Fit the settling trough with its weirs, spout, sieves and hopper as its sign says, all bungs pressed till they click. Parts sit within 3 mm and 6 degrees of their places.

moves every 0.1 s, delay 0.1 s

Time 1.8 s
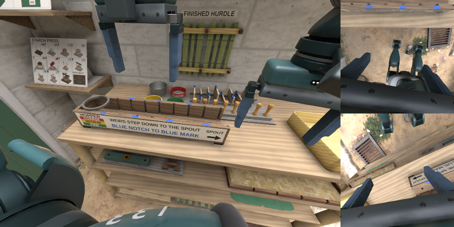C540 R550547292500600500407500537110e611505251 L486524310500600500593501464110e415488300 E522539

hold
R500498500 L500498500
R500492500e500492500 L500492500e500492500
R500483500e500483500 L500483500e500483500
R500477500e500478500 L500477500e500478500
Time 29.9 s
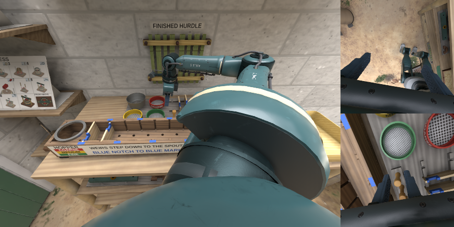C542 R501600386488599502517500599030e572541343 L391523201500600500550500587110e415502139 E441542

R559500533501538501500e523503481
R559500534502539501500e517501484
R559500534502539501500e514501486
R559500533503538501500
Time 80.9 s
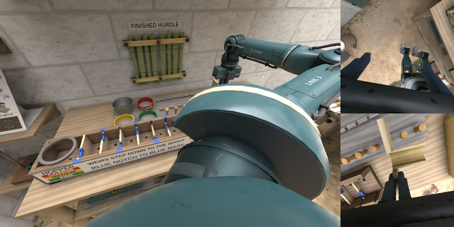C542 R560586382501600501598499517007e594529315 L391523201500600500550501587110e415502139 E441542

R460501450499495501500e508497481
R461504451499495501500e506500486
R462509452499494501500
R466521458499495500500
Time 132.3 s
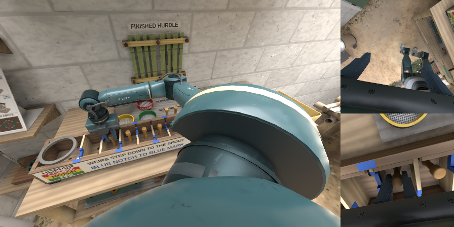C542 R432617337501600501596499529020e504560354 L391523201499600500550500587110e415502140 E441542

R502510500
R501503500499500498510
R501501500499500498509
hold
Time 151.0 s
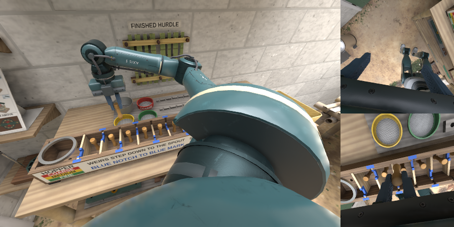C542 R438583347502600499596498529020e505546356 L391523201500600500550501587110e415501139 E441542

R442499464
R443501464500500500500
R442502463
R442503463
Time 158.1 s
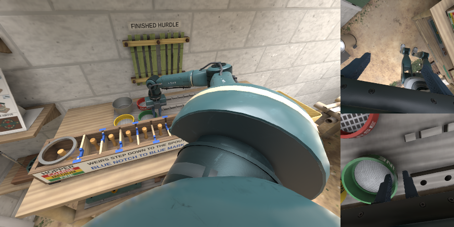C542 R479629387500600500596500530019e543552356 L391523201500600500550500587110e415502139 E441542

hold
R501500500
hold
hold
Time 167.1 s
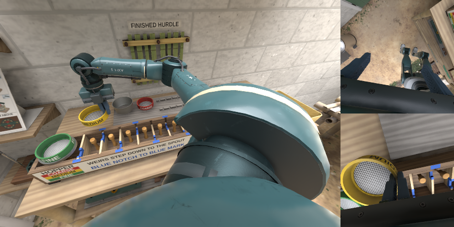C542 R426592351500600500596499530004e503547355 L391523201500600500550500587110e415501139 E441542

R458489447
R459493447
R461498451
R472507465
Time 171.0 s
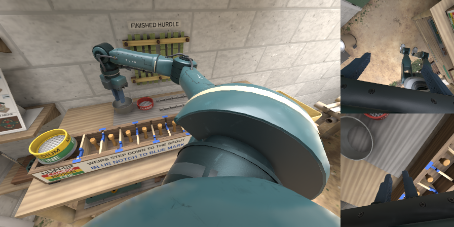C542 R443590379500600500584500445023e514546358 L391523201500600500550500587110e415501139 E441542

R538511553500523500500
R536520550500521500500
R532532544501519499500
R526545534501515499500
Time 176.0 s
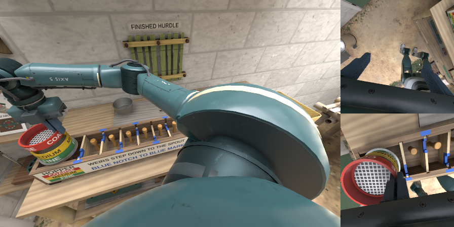C542 R402586321500600501596499529003e473545339 L391524201500600500550500587110e415502139 E441542

R501503500
R501508500500500501500
R500511500
R500512500
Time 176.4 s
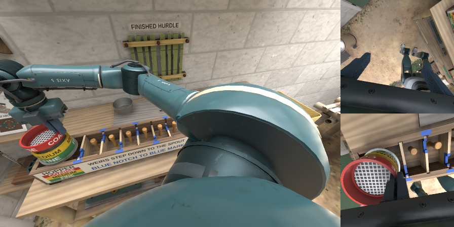C542 R402588321500600501596500529003e474545340 L391524201500600500550500587110e415502139 E441542

R500510499
R500506499
hold
hold
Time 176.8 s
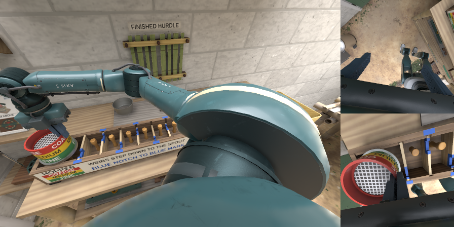C542 R402592321499600501596500529003e474548340 L391524201500600500550500587110e415502139 E441542

R500500500500500499517
hold
R500501500500500500500
hold
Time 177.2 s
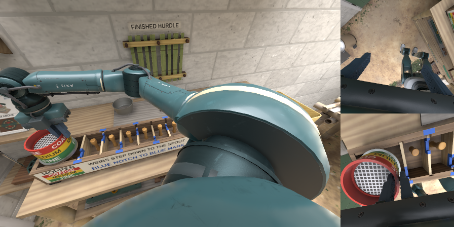C542 R402592321500600501596500529017e474548340 L391524201500600500550500587110e415502139 E441542

R500498500
R500490500
R500481502500501500500
R504475509500505500500
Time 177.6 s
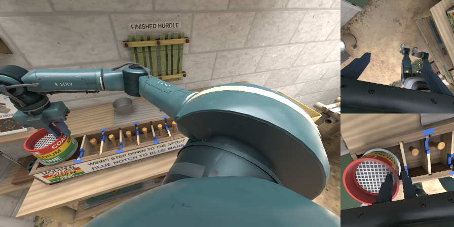C542 R402589321499600501596500529020e474547340 L391524201500600500550500587110e415502139 E441542

R509475520500511501500
R518483537499520503500
R525495552499529504506
R528504560500533504500
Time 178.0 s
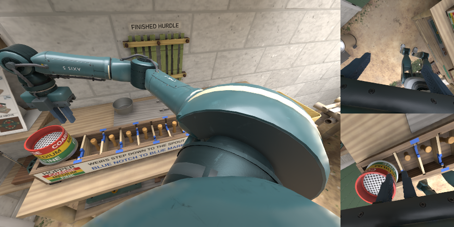C542 R408581333497600501600503507020e479543344 L391524201500600500550500587110e415502139 E441542

R528508561501533504500
R529509561501533504500
R529510561502533504500
R528514561503533503500
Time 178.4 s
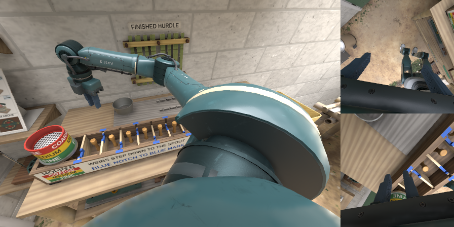C542 R420584359491600504590510458026e496545353 L391524201500600500550500587110e415502139 E441542

R527518559503531503500
R523529554503528503500
R518541548503523502500
R510551536502516501500
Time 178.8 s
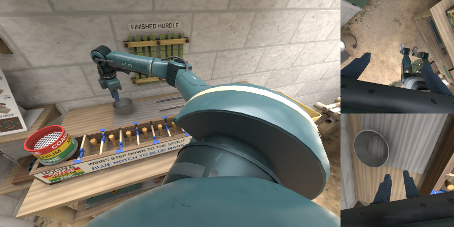C542 R431596386490599513560516422026e507550356 L391524201500600500550500587110e415502139 E441542

R505554526501510501500
R500544514501504500500
R498529506501501500500
R498514502
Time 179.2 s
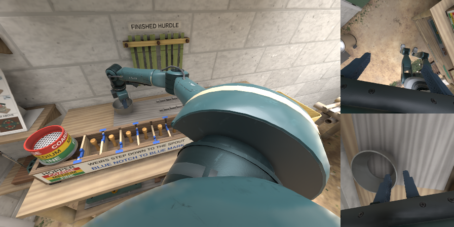C542 R432615394491599515552517416026e505557355 L391524201500600500550500587110e415502139 E441542

hold
R500500499
hold
R500501500
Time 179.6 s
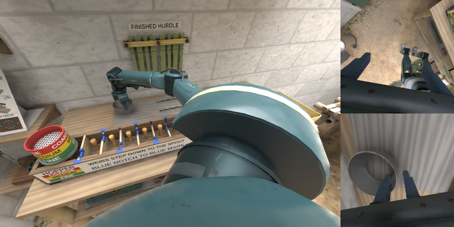C542 R432616394491598515552517417026e505557355 L391524201500600500550500587110e415502139 E441542

R498507501
R497514502
R498518503
R498516503500500501474
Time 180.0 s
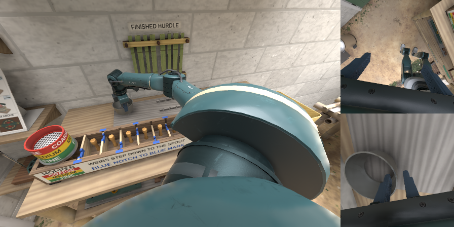C542 R431621395491598515552517417026e503559354 L391524201500600500550500587110e415502139 E441542

R499510502
hold
hold
R500500499
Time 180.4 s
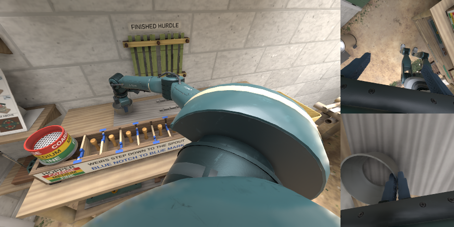C542 R431624395490598515552518416004e502560353 L391524201500600500550500587110e415502139 E441542

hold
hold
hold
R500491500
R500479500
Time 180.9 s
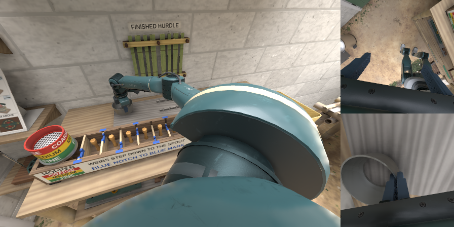C542 R431624395490598515552518417004e502560353 L391524201500600500550500587110e415502139 E441542

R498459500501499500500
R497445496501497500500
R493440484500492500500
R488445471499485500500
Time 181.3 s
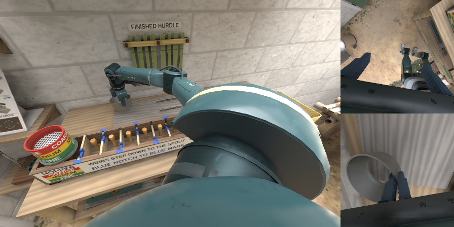C542 R430608394490598515554518418009e504554355 L391524201500600500550500587110e415502139 E441542

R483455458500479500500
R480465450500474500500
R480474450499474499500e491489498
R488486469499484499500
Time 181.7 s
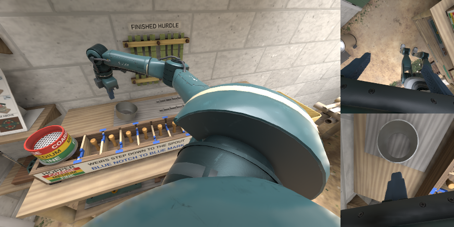C542 R423587375486598511579518441000e502546356 L391524201500600500550500587110e415502139 E441542

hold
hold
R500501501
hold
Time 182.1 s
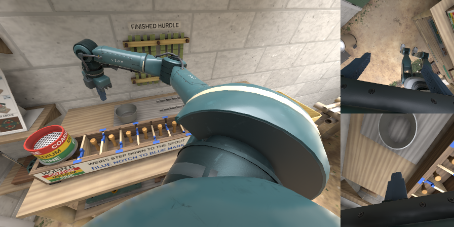C542 R421584370486599509584517448000e502545355 L391524201500600500550500587110e415502139 E441542

R501500500500500500526
R508501502500501500500
R517503504500503500500
R531508508500507500500
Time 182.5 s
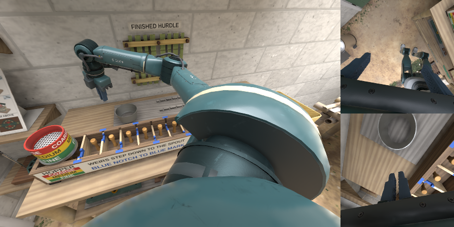C542 R423585370486599509583517447016e505546356 L391524201500600500550500587110e415502139 E441542

R543516512500509500500
R546528514500509501500
R541540514500508501500
R527548512500506500500
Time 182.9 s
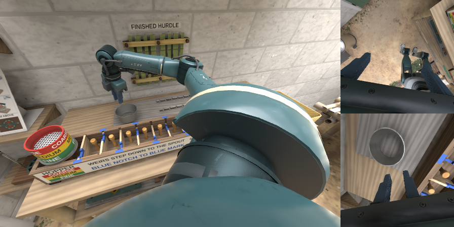C542 R440594375486598511576518437026e524549359 L391524201500600500550500587110e415502139 E441542

R514550510500504499500
R505541507
R500526504500501500500
R499512502
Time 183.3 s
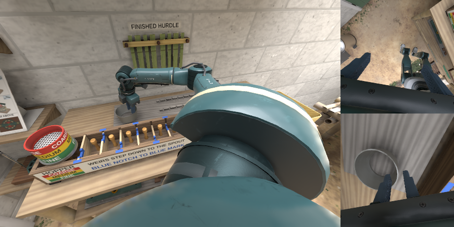C542 R446611379487598512573517433026e526554358 L391524201500600500550500587110e415502139 E441542

R500504500
hold
hold
R498509501
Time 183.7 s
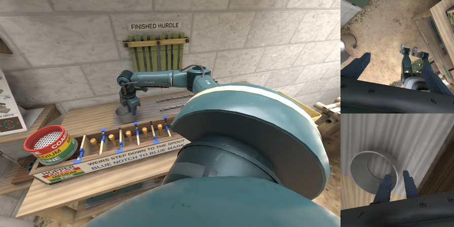C542 R446615379487598512572518433026e526555358 L391524201500600500550500587110e415502139 E441542

R496518501
R496522502
R497520502500500501474
R499512501
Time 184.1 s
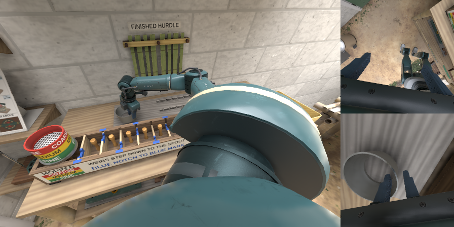C542 R444623380487598512572518433026e524558357 L391524201500600500550500587110e415502139 E441542

R500504500
hold
hold
hold
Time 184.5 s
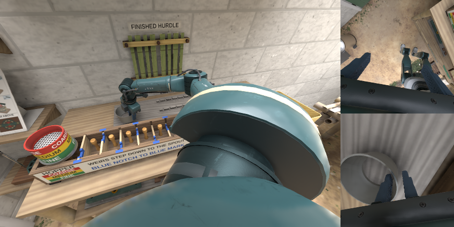C542 R444624380486598512572518433014e524558357 L391524201500600500550500587110e415502139 E441542

hold
hold
hold
hold
R500491500
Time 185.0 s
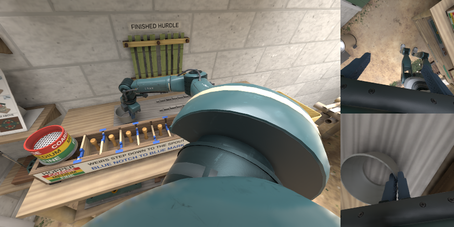C542 R444624380486598512572518433005e524558357 L391524201500600500550500587110e415502139 E441542

R500479500
R499461501
R498447499501499500500e501479504
R494440493500496500500e498480503
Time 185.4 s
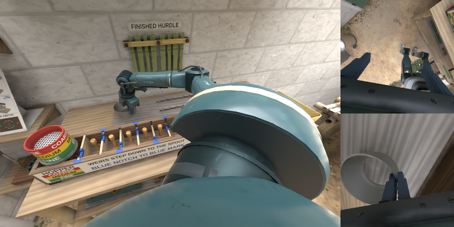C542 R444612380487598512572518433005e525555358 L391524201500600500550500587110e415502139 E441542

R488441484500492500500e491483502
R480449472500486500500
R472458462500481500500
R467468455500477500500
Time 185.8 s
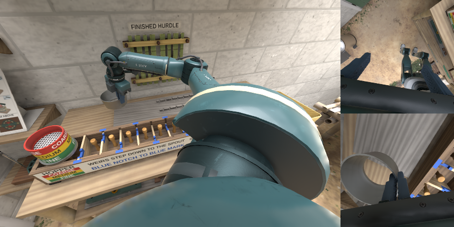C542 R438589371485598510582518445005e521548359 L391524201500600500550501587110e415502139 E441542

R465474451500475500500
R464478449500474500500
R464480448500474500500
R464481448500474500500
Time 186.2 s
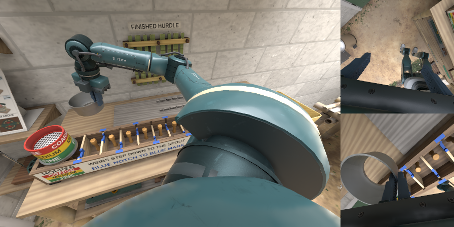C542 R421577347483599503597517484005e501544355 L391524201500600500550501587110e415502139 E441542

R465482449500474500500
R466486450499475501500
R469493454499477501500
R477502467500483501500
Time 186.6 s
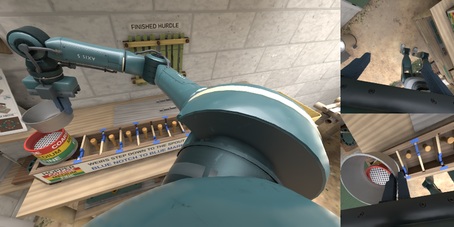C542 R407571326483599497596517521005e484541347 L391524201500600500550501587110e415502139 E441542

R488509482500491500500
R496508494
hold
R500500500500500501500
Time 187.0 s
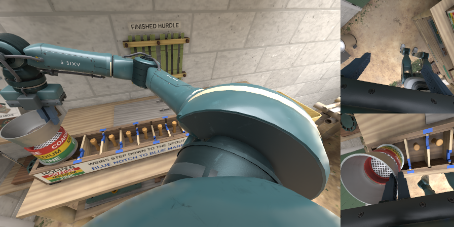C542 R403574321484599495594516529005e480542345 L391524201500600500550501586110e415502139 E441542

hold
hold
R500501500500500501500
R500503500499500502500
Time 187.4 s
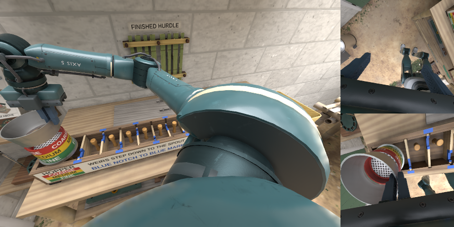C542 R403574321483599496594517529005e481542345 L391524201500600500550500587110e415502139 E441542

R500507500
R501510500
R500511500
R500509500
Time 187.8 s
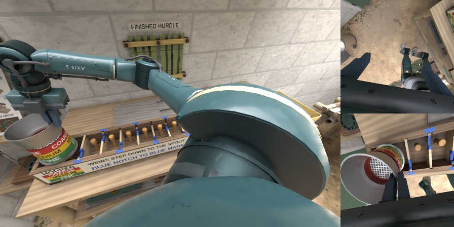C542 R404577321482598495594518529005e482544346 L391524201500600500550500587110e415502139 E441542

R500505500
hold
hold
R500500500500500500515
hold
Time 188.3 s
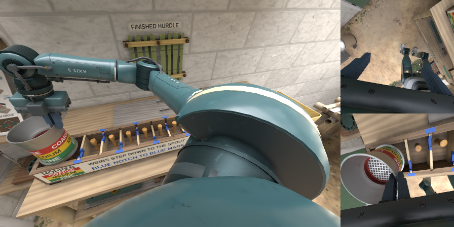C542 R403579321482598495594519529005e482545346 L391524201500600500550500587110e415502139 E441542

hold
hold
hold
hold
R501496500
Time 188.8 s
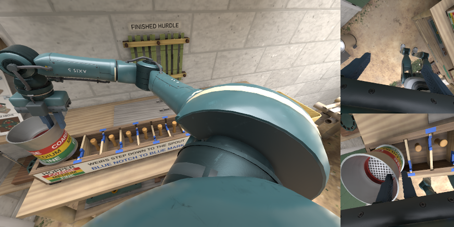C542 R403579321482598495594519529020e482545346 L391524201500600500550500587110e415502139 E441542

R502489501
R505477501
R510467502501500499500
R523467501501500497500
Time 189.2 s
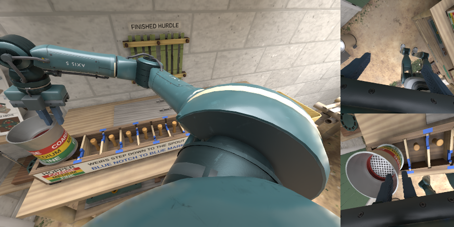C542 R406570322483598495594518529020e483541346 L391524201500600500550500587110e415502139 E441542

R540477499502500493500e520480511
R552488498503500491540e531474515
R557496497503500490500e535471514
R550499497502500491500e532478511
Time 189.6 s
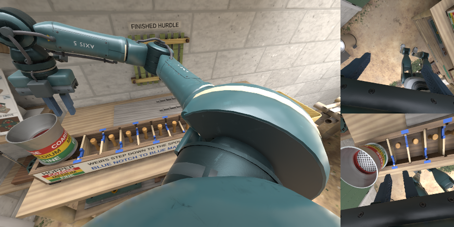C542 R423564321492600499595508529029e490534350 L391524201500600500550500587110e415502139 E441542

R535501498501500493500
R519501499
R507501499500500498500
hold
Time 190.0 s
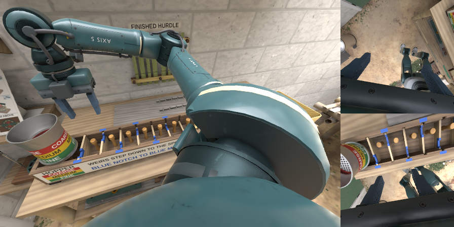C542 R436564320499600500596501529060e500528354 L391524201500600500550500587110e415502139 E441542

hold
hold
hold
hold
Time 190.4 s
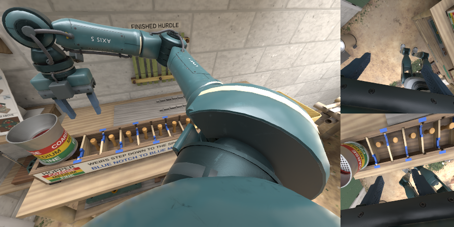C542 R436564320500600500596500529060e500528354 L391524201500600500550500587110e415502139 E441542

hold
hold
hold
hold
